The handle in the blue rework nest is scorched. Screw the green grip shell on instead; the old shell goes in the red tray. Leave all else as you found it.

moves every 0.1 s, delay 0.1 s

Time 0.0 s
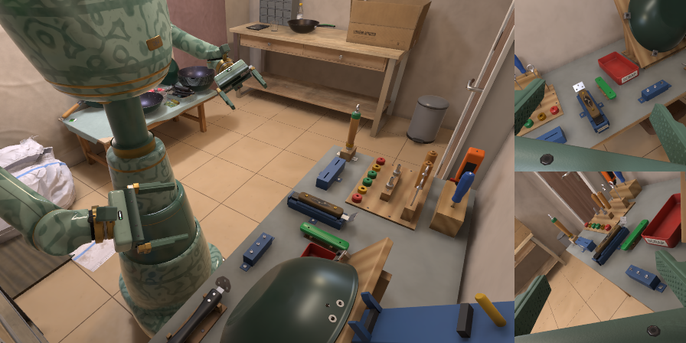C536 R458607368586522545533542416110e366539358 L493587473551530420417543464110e402540537

hold
R509499505499502501500 L513496502497496499500
R523498514497504501500 L532490504493491497500
R533496520496505502500 L545489505491487497500
R535495522497506503500 L549491505491485499500
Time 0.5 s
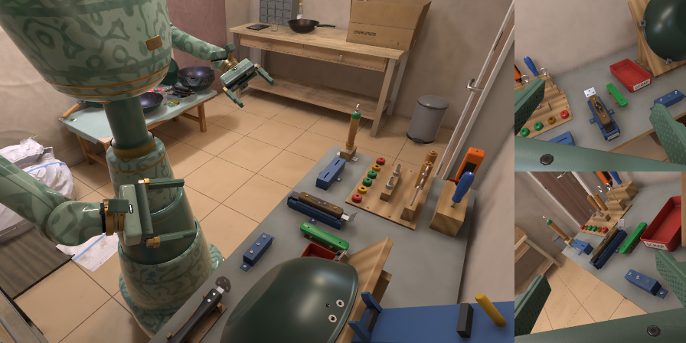C536 R464606372588525542530540413110e367540360 L501584474559523422422542454110e404542534

R533494523498507503500 L549494505491484501500
R531494524499506503500 L548496505491484502500
R530494525500505503500 L547498504492484504500
R529493526501505503500 L547500502493484505500
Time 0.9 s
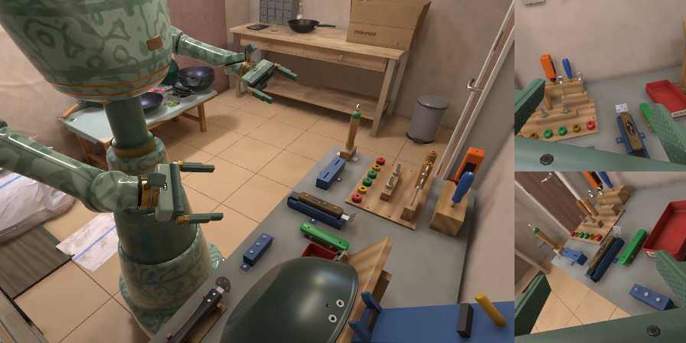C536 R478604382590529533520539410110e370544365 L522582476575515435434533432110e414547524

R528491528501504502500 L547501500493484505500
R527490528501503502500 L547500499493483505500
R525489528500503502500 L547497497494483505500
R524487528500502502500 L548494496494484505500
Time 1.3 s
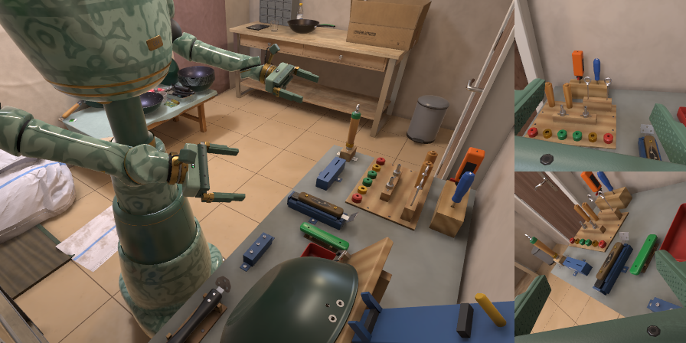C536 R491600394591532528513541410110e377546369 L543582476587515453451521416110e426550515

R524484528500501501500 L548491495494483504500
R524481525499501501500 L549487494495483503500
R524478521498501501500 L548481492497483503500
R523474516497502501500 L546476491498483502500
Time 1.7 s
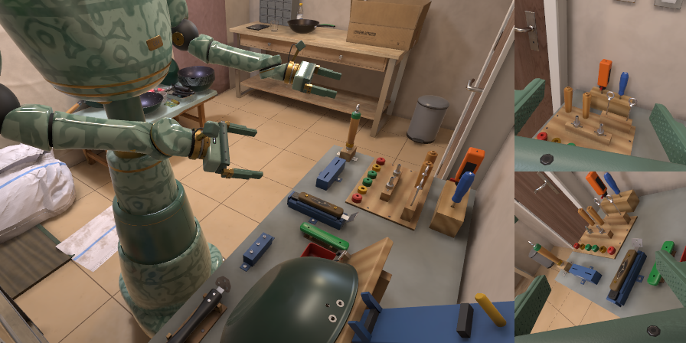C536 R501592405591533525511541409110e387547367 L564577474595516474472511405110e441549505

R522470511495502501500 L543474492498484502500
R519467505494503502500e526492483 L541470489499486503500
R515464499494503504500e524491483 L538467489501487505500
R511463497494502506500 L535464489501488506500
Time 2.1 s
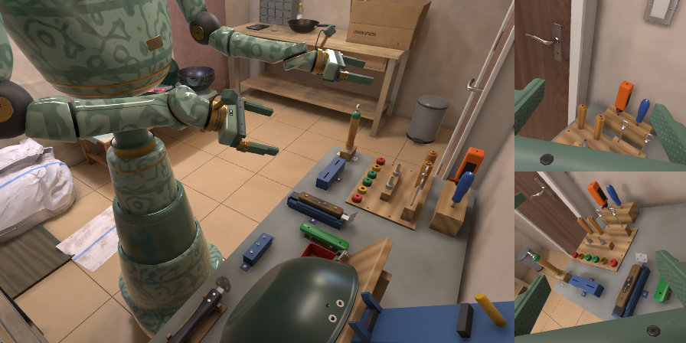C536 R510579409591537519506535406110e399545360 L582565470598519495493509401110e459543498

R506463497493501508500 L531463489502490508500
R502462499493500509500 L528461489503492512500
R496463501493498511500 L524461490503495515500
R491464503494496512500 L519460492502498517500
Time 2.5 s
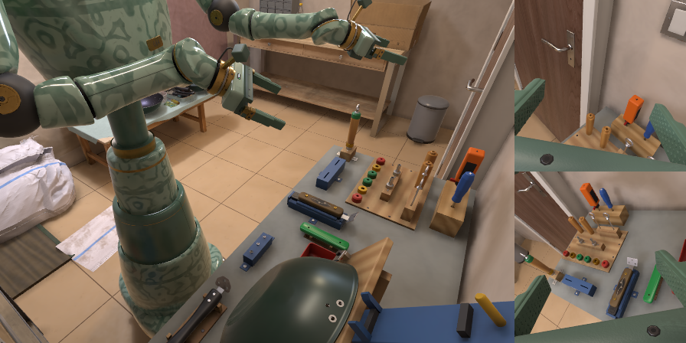C536 R513562408586549514502526403110e409540353 L596550466594533509506512401110e475532489

R488465505493495512500 L514462495502502517500
R486466505493495511500 L510464498501505517500
R485467505493495510500e520494504 L506465503500507517500
R485468505492495510500e522495508 L503463507498508516500
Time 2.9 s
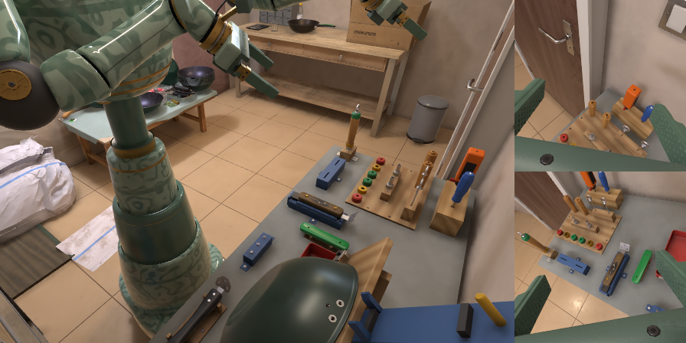C536 R507548410576564515505516401110e418535350 L602534464583555507499515401110e488518485

R488469503492497509500e525494511 L499461510497510515500e517472503
R491469501492499507500e526494513 L496458514496511514500e515472499
R495469500493501505500 L492457518495511513500e513472500
R500469499493503504500 L490458523494510511500e513472503
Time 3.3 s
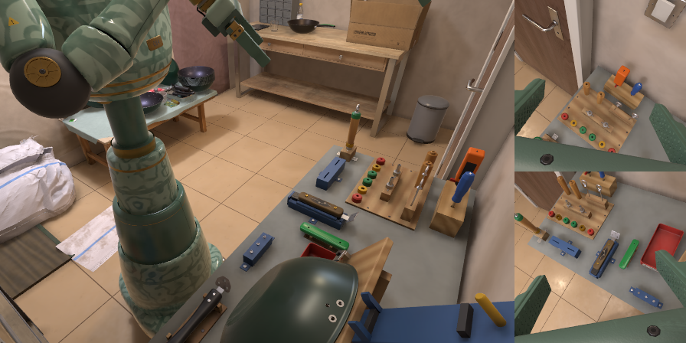C536 R502535411567573510509506401110e428533353 L601517469570571492482508402110e496505487

R502476500495504502500 L491469519495507508500e509478503
R502489500 L495486510
hold
L500500499
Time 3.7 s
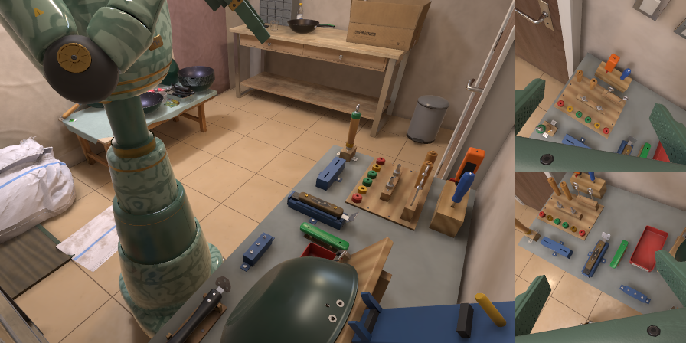C536 R502527411566575503505500400110e436530359 L598507475562576482473500404110e499497488

hold
hold
L499501501
R499503501e503500497 L499504501e500503497
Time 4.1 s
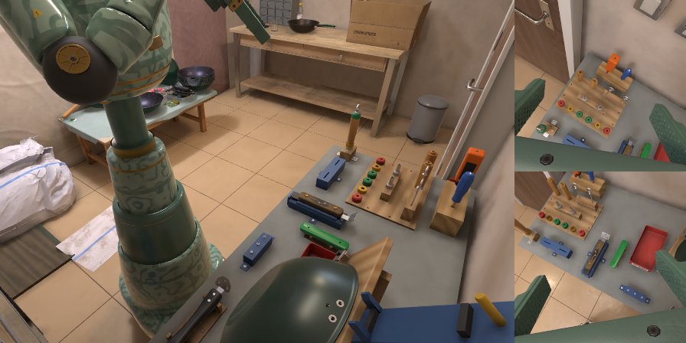C536 R503527410566575503505500400110e436530359 L598507475562577483473500404110e499497488

R499508500e504501493 L499507500e500506495
R499512499e505503491 L500511499e500510495
R500513499e505506491 L500513499500500500500e500513496
R500517500e505509492 L499517500e500517496
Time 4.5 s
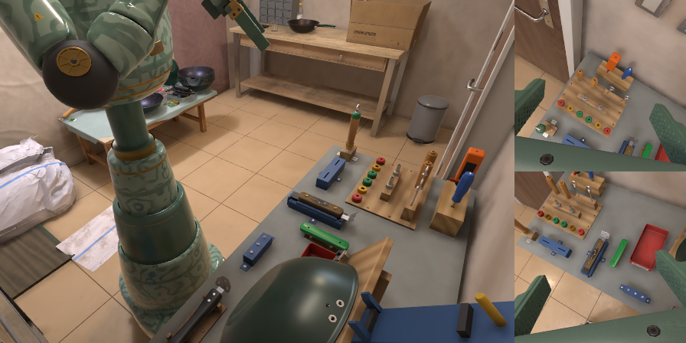C536 R502531411566575503505500400110e437531357 L598511475562577483473500404110e499499486

R500520500500501500500e505512492 L499520501e500520496
R499524499e504514492 L500524500e500522496
R499526499e502516492 L500526500e499524496
R499526500e501516493 L499526500e499524496
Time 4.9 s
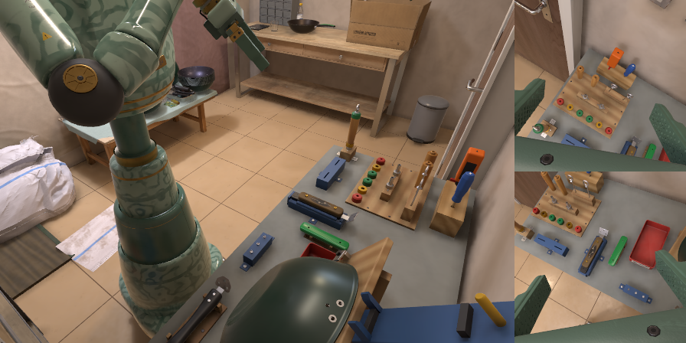C536 R502540411566575503504500400110e439536353 L598520475562577483474500404110e499508484

R500522500e502515495 L499523500e500522496
R500518500e504515496 L499518500e501519497
R499518499500500501500e504516496 L500518500e501519498
R499520499e503516496 L500520500e501521498
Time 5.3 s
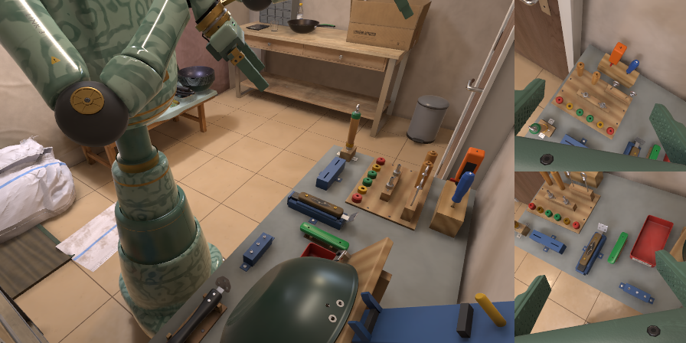C536 R503550411566575503504500400110e440543350 L598530475562577483474500404110e499518483

R500520500e504516496 L500520500e501521498
R500521500e504517496 L499520500e501521498
R499520500e503517497 L499520500e501522498
R500519500e503517497 L499520500e501521498
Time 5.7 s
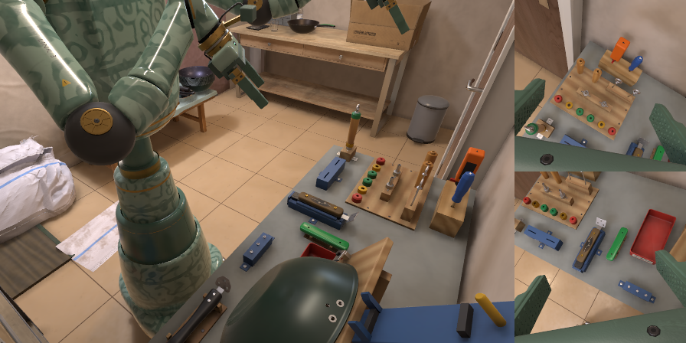C536 R503559410565576503504500400110e441550349 L598539475562577483474500404110e499527482

R500519500e504516497 L500519500e502520497
R499520500e504517497 L500519500e502521497
R499520500e505518497 L500519500e502522498
R500520500e504518497 L499521501e502523498
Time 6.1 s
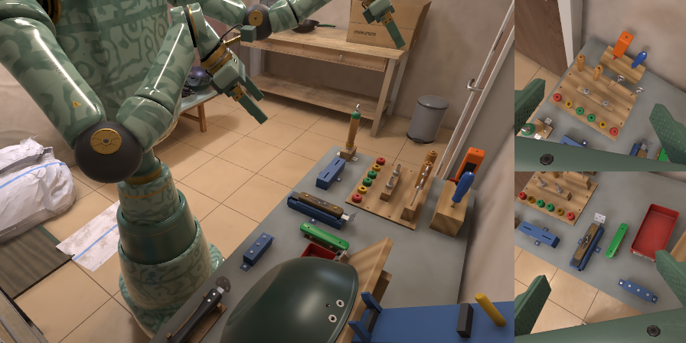C536 R502568411565576503504500400110e443557348 L598547475562577483473500404110e500536481

R500519500e505517497 L499519501500500501500e502522498
R499521500e505518497 L500521500e502523497
R500522500e505519497 L500522500e502525497
R500522500e505519497 L500522500e502526497
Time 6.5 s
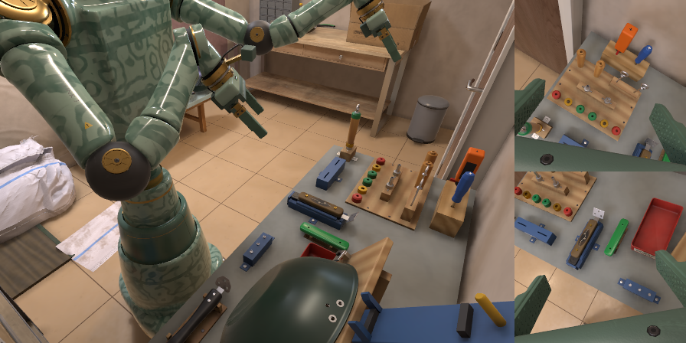C536 R502577411565576503505500400110e444565346 L598557475561577483473500404110e500546480

R499522500e505519497 L500522500e502526497
R499522500e505519497 L500522500e502526497
R500521500e506519498 L499521500e502525497
R500521500e506519498 L499521500e502525497
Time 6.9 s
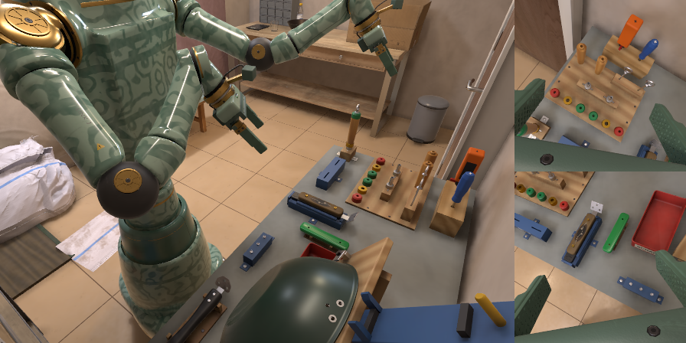C536 R503586411565576503505500400110e447573345 L599566475561577483473500404110e501557479

R500521500e506518497 L500521500e502525497
R499521500e506518497 L500522500e502525497
R499519500e507518498 L500519501e503524497
R500521500e507518497 L500520501e503525497
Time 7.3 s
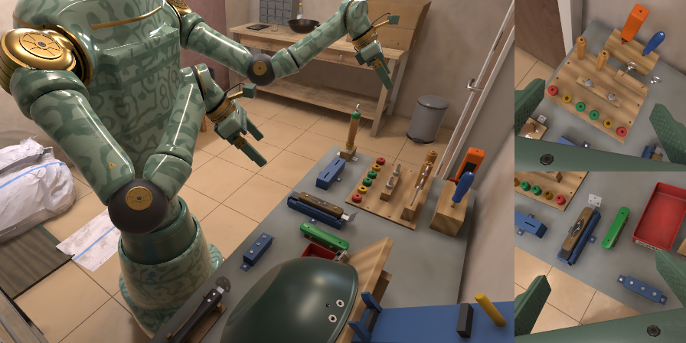C536 R503595411565576503505500400110e449581344 L599576475561577483473500404110e502568477

R500521500e508518497 L499520500e503526497
R500520499e508518497 L499521500e503526497
R499521500e508518497 L500521500e503526496
R499522500e509518497 L500521500e503526496
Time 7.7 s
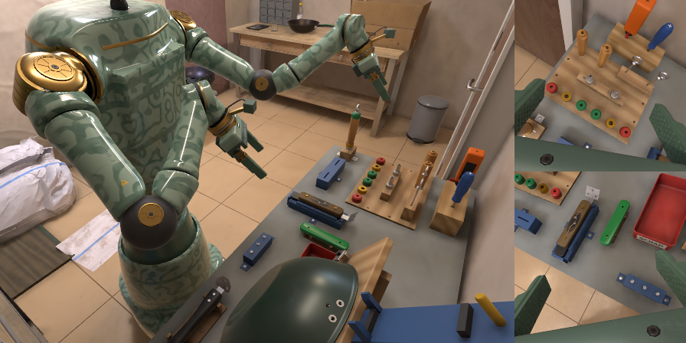C536 R503604410565576503505500400110e452589342 L599584475561577483473500404110e504579476

R500521500e510517497 L499521500e504527496
R500521500e511516497 L499521500e504527497
R499519500e512514497 L500519501e505525497
R499516500e514512497 L500516501e506524497
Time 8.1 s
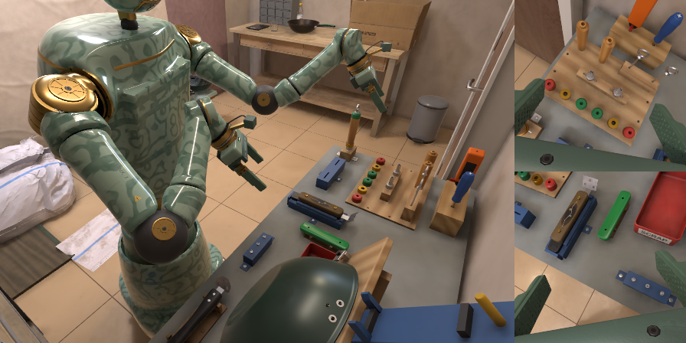C536 R503614411565576503505500400110e456596341 L598594475561577483473500404110e505590474

R499513500e513508498 L499512500e505520497
R500509500e510503498 L499508500e503514497
R499505500500501500500e507497498 L499504501e501507498
Re504495498 L499501501
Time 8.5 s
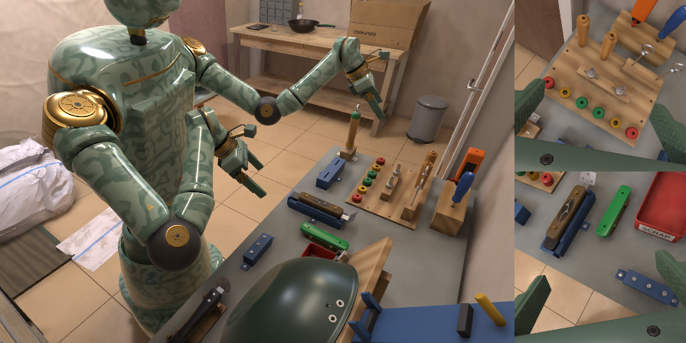C536 R503619410565576504505500400110e461600339 L598598475562577483473500404110e507599473

L499500500
hold
hold
hold
B501501499
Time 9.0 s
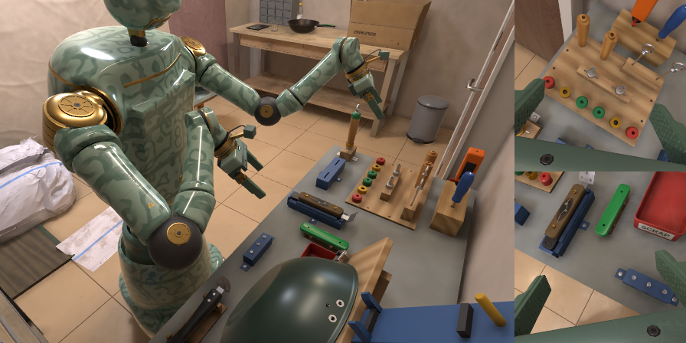C536 R502619411565576503504500400110e463598339 L598598475561577483473500404110e508599473

B503504496
B506510491
B510516485
B514520480
